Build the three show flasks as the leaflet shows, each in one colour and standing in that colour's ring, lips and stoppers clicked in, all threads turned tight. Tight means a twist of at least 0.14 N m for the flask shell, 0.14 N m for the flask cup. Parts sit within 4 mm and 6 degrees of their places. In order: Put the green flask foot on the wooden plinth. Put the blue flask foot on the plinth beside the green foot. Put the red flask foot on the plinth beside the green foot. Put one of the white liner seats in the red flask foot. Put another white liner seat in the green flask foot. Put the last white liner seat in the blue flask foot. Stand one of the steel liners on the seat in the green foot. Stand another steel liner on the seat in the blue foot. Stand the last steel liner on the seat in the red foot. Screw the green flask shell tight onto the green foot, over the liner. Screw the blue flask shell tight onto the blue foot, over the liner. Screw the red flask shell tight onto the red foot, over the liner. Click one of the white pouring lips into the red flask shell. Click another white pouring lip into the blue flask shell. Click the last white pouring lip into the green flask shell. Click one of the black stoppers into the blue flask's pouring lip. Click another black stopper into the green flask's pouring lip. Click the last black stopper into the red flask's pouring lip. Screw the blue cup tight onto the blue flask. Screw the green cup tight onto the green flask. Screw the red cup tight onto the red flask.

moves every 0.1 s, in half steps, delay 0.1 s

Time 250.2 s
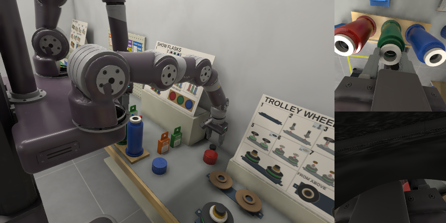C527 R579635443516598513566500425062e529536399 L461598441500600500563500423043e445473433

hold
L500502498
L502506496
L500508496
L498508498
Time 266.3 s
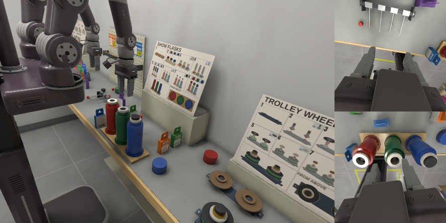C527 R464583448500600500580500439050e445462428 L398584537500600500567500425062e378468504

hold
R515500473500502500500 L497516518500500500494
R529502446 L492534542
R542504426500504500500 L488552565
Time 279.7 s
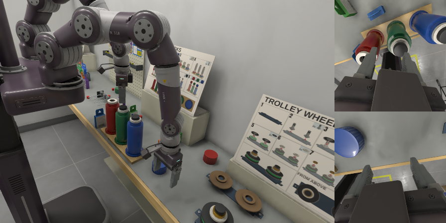C527 R515631374500600500566500425084e492508381 L460591449502600500520499402055e413481459

R485498593500502500500 L470510612502468498500
R487498587 L470514614504466496500
R488498569502502500500 L468516614506464496500
R491500549 L470516614506464496500
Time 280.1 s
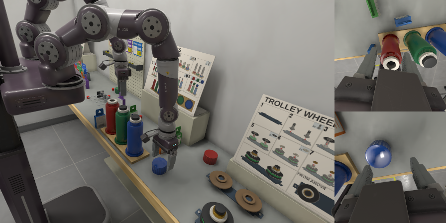C527 R512631394500600499565500424084e494506395 L454592471504600501542499409055e411479471

R493500524 L468520614504464496500
L470522614504464496500
L470526614506464496500
L470530612506464498500
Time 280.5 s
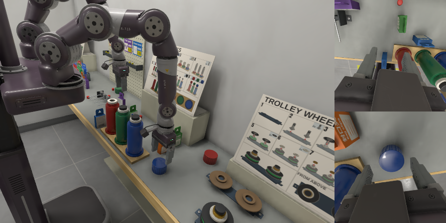C527 R511631400500600500565500424084e494506400 L449596495506600504564499423055e409480484

L470534612506464498500
L470536612506466498500
L470538612506468498500
L470542610508468498500
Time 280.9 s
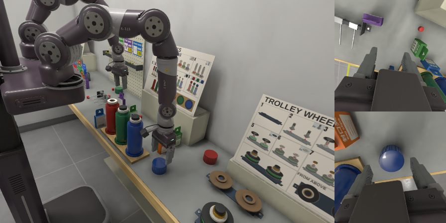C527 R511631400500600500565500424084e494506400 L443603518507599508581499442055e408486497

R498498500 L470544610508470498500
L472546608508472498500
L472548606506474498500
L472550606506474498500
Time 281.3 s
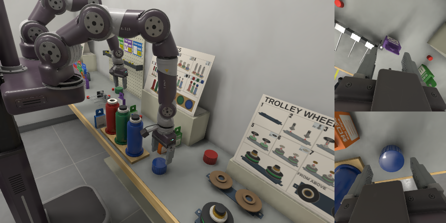C527 R511631400500600500565500424084e494506400 L437612541506599513592500460055e407495511

L470550606506476498500
L472550608508476500500
L472554606508478500500
L473554598508482500500
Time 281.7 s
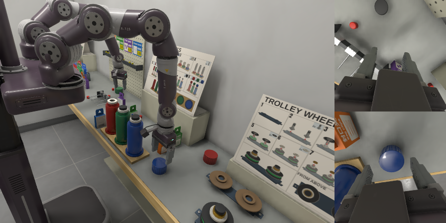C527 R511631400500600500565500424084e494506400 L432623563504599517597500477055e404509524

L478552573506486498500
L487544547504490498500
L493526522
hold
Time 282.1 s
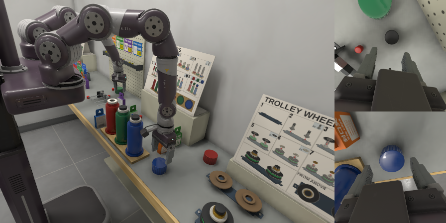C527 R511631400500600500565500424084e494506400 L427634579502598519599500488055e401523532

hold
hold
hold
hold
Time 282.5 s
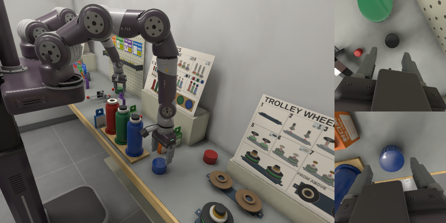C527 R511631400500600500565500424084e494506400 L427635579503598520599500489055e401524532

R498496500
hold
hold
L500502500
L501518512
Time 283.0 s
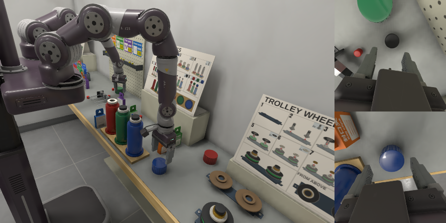C527 R511631400500600500565500424084e493506400 L427635580503598520599500489055e401524532

L503536524
L504544530
L501538526502500500500
L499522514
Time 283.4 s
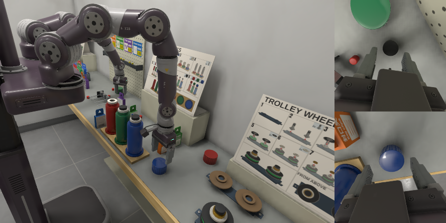C527 R511631400500600500565500424084e493506400 L428641584502598520599500489055e401533534

L498506504
hold
hold
L498498500500500500468
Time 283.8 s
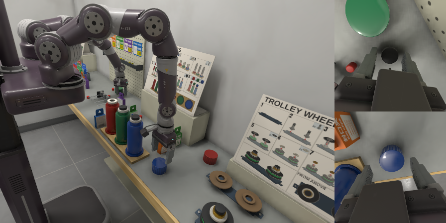C527 R511631400500600500565500424084e493506400 L428644585502598521599500489055e400537534

hold
hold
hold
L498494496
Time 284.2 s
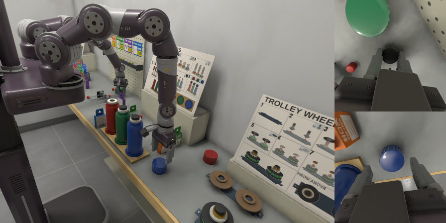C527 R511631400500600500565500424084e493506400 L428644586502598521599500489033e400537534

L503474490500504500500
L511450479500508500500
L524436455500514500500
L536436434500522500500
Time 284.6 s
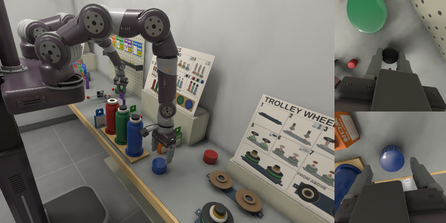C527 R511631400500600500565500424084e493506400 L430639584503598521599500486033e401531533

L546440417498528500500
L547446411498530500500
L547448409498530500500
L545450409498530500500
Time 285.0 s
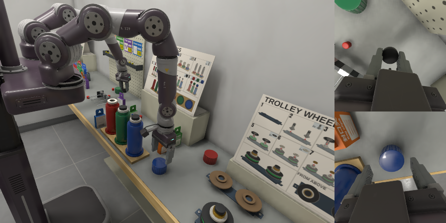C527 R511631400500600500565500424084e493506400 L439627568507598521595500468033e406515525

L543450407498532502500
L543452406498534502500
L543452404498534500500
L541454402498534500500
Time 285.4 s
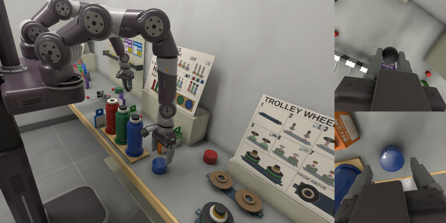C527 R511631400500600500565500424084e493506400 L449617549511598519585501448033e411504513

L537456400498536500500
L533456400498536500500
L528458396496538500500
L524460395496538500500
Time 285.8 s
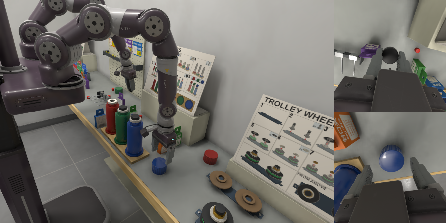C527 R511631400500600500565500424084e493506400 L457608529515598516569501428033e413494501

L518462393498538500500
L512464391498538500500
L502466392498538500500
L494466390498538500500
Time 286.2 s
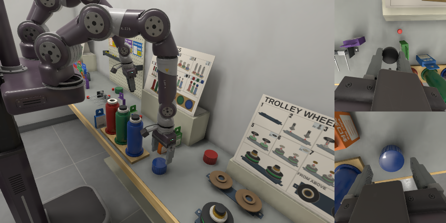C527 R511631400500600500565500424084e493506400 L461600507518598511547501412033e413486488

L482468391498538500500
L472468391498538500500
L460470396498538500500
L450474401498538502500
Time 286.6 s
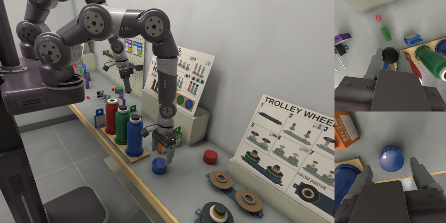C527 R511631400500600500565500424084e493506400 L459593484521598505522501402033e409479476

L443482407498536502500
L441492419498532502500
L453512443498524500500
L468528466498514500500
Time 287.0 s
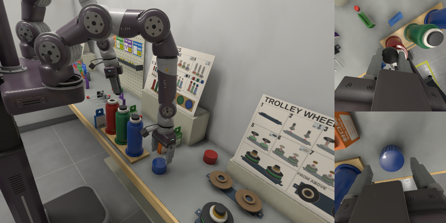C527 R511631400500600500565500424084e493506400 L448589465521598500497501400033e401473467

L485524485498508500500
L494508494
L496498498500500500500
hold
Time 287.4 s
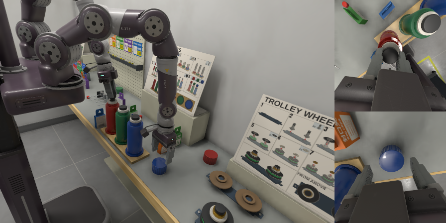C527 R511631400500600500565500424084e493506400 L445594461521598498490500401033e403475465

hold
L498502498
L498506496500502500500
L496506498
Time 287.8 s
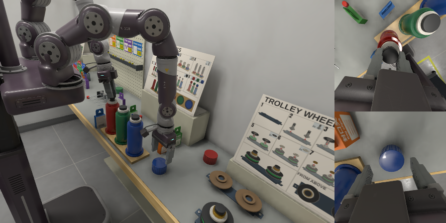C527 R511631400500600500565500424084e493506400 L445594460521598498490500400033e403475465

L496504500
L496506500
L496508500
hold
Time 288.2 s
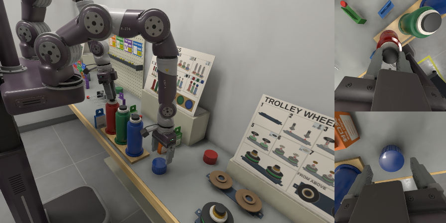C527 R511631400500600500565500424084e493506400 L444595460520598498489500401033e404476465

L498500500
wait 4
L496498500
hold
hold
R496526498 L496504500
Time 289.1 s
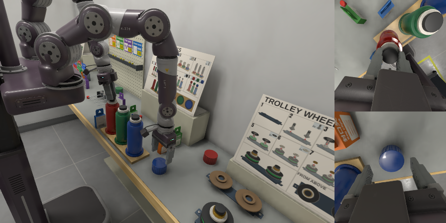C527 R511631400500600500565500424084e493506400 L444596460521598498489500401033e404476465

R496554496 L496512500
R494564494 L498516500
R496552494 L498514500
R496530496 L494514500
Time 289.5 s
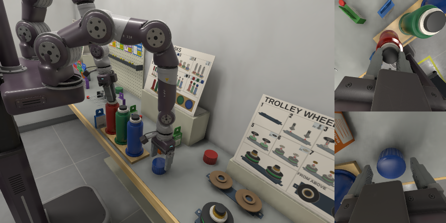C527 R511640400499600500565501424084e496515399 L445598460521598498489500401033e405478464

L494518500
hold
hold
L494508498
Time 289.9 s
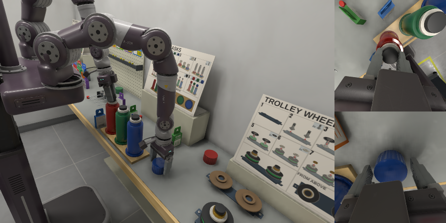C527 R510644399500600500565500424084e496519399 L445599460522598498489500401033e406478465

L494502498
hold
hold
L494500498
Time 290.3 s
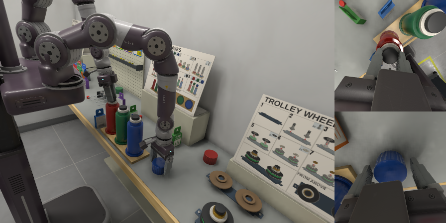C527 R511644399500600500565500424084e496519399 L445598460521598498489500401033e405478465

R496498500
hold
R498498500500500498468 L496502498500500500540
L496502498500500500540
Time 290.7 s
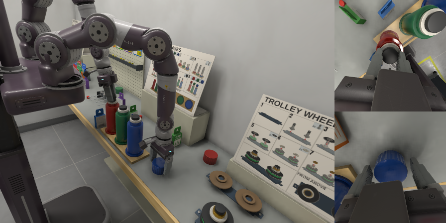C527 R511644399500600500565500424084e496519399 L444598460521598498489500401033e405478465

L496500498500500500539
hold
hold
hold
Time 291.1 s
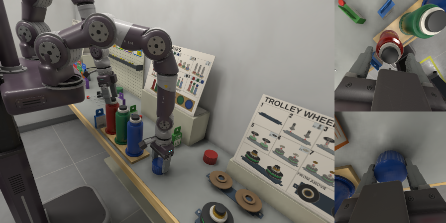C527 R511644399501600500565500424062e496519399 L444599460521598498489500401073e405478464

hold
hold
R496492500 L496494500
R496468502 L496476506500498500500
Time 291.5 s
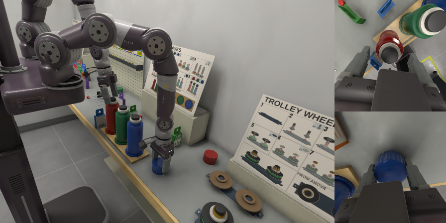C527 R511644399501600500565500424062e496519399 L444599460521598498489500401084e405478464

R494440504 L495456516500494500500
R486412509 L488454537498488500500
R479396513 L485464559500480500500
R473390520 L483482583500472498500
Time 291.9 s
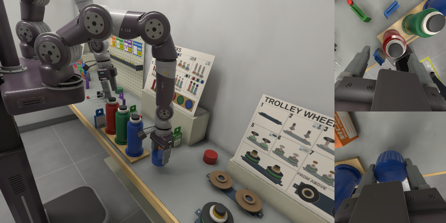C527 R509631400501600500565499424062e494508400 L443591465521598499495500400084e401473467

R469390524 L478498601500466498500
R465392524 L476510611500462498500
R463394526 L476518615502462498500
R459396528 L474524616502462500500
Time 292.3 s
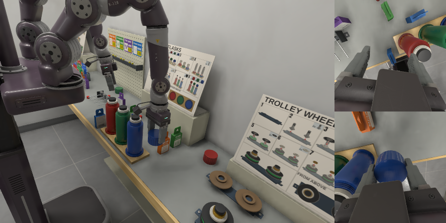C527 R503608405502600500565499424062e483486403 L439591485522598503520499402084e398472477

R456400532 L472528618502462500500
R450414537 L472530618504462498500
R444432539 L470532618504462498500
R436462544 L470534618502464498500
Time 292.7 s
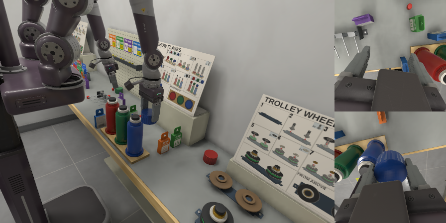C527 R494589412502600500565499424062e467469407 L435597508521597510545500411084e399476489

R436488544500500502500 L470536618502468498500
R446512539e487496517 L470538618502470498500e488544569
R459524528e510510528 L470538616502470498500e481550563
R475520513500500502500 L470538612502472498500
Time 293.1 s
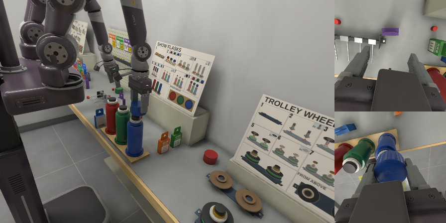C527 R482588420501600500565499424062e458465412 L431605531518597515565500424084e399484503

L472538610504474498500
R496500500 L472540608504474498500
L472540608504476498500
L472540608504478500500
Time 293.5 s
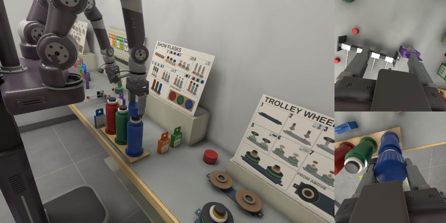C527 R480590422500600500565500424062e460466414 L426613554516597519578499437084e396494516

L472540608504480500500
L474540608504482500500
L474540608504482498500
L476540603504482498500
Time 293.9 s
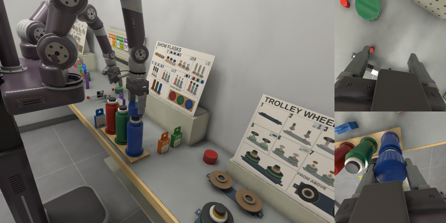C527 R480589422500600500565500424062e460466414 L421622576514597522585500448084e393507529

L475538600504484500500
L481532583504488500500
L485524561504492500500
L492512533
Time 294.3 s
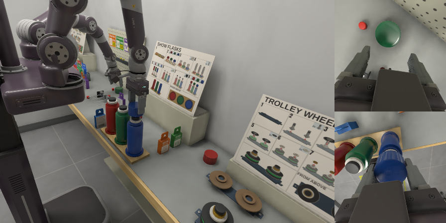C527 R480589422500600500565500424062e460466414 L417629595512596524590499457084e390521538

hold
hold
hold
hold
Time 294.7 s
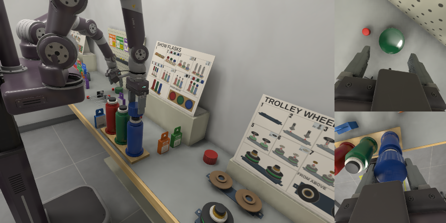C527 R480589422500600500565500424062e460466414 L416630598512596525591500458084e389525539

hold
R500500498 L500500498
L502500498
hold
hold
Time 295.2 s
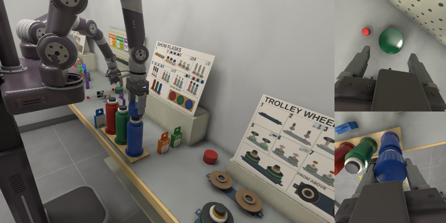C527 R480590422500600500565500424062e460466414 L416631598512596525591500458084e389525539

R500498498
hold
R498506498e518502507
R496520496
R498530496
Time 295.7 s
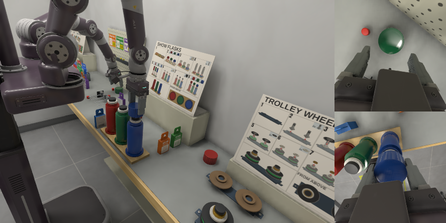C527 R480591422500600500565500424062e461466415 L416631598512596525591500458084e389525539

R498532498
R498524498
R498518498
R498512498
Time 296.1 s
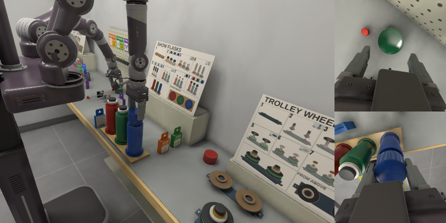C527 R480597422500600500565500424062e467471417 L416631598512596525591500458084e389525539

R498508498
R498504498
hold
R500498498
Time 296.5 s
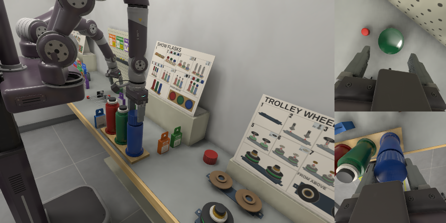C527 R480599422500600500565500424062e469473417 L416631598512596525591500458084e389525539

hold
hold
R500500498500524500500
R500504498500566500500
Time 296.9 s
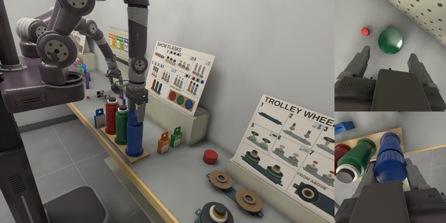C527 R480599422500600500564500423062e469473417 L416631598512596525591500458084e389525539

R500508498498600500500
R498510498498612500500
R498508498498612500500
R500508500498612500500
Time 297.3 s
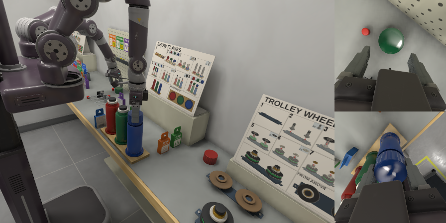C527 R480599421501600500499500400062e471473418 L416631598512596525591500458084e389525539

R500506500498612502500
R500506500500614500500
R500504498500614500500
R500504498500612500500
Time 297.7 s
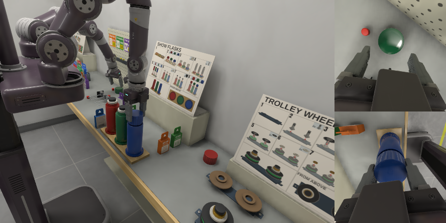C527 R480599421501600500426500432062e472473418 L416631598512596525591500458084e389526539

R500504500500612502500
R500504500500612502500
R500506500500612500500
R500506500500614500500
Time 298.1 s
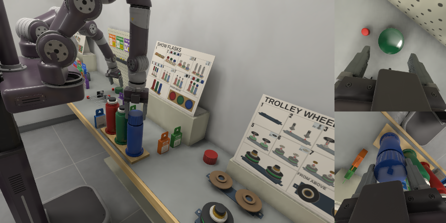C527 R480599421500600500400500507062e472473418 L416631598512596525591500458084e389526539

R500504500500612500500
R502506500500614500500
R502506500500588500500
R502504500502544500500
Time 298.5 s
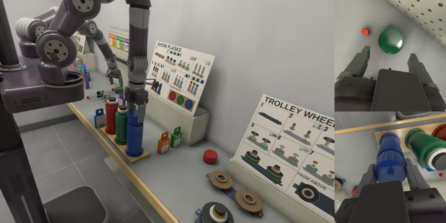C527 R480599421500600500436501577062e471473418 L416631598512596525591500458084e389526539

hold
R502504500502502502500
hold
hold
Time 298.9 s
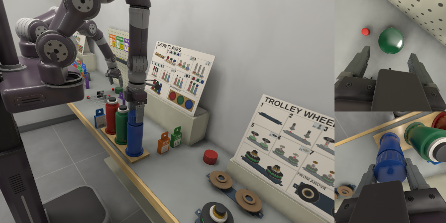C527 R480599421500600500445500583062e471473418 L416631598512596525591500458084e389526539

hold
R500498500500500500516
R500498500502492500500
R500498500502456502500
